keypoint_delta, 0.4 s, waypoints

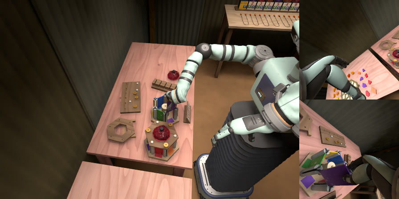R 107 892 756, 22 96 18, -50 -4 87, 0, tips 13 33 105, 20 46 105, 6 46 105. L 208 458 247, 0 100 0, 100 0 4, 81, tips 13 10 103, 18 -89 104, 3 -90 105. Base. Camera 1987, -3 76 66, 100 3 0

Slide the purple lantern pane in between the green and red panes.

R500556500497501503502501495t501512496i499494498m499492496 L500500500500500500500500500 B500500500
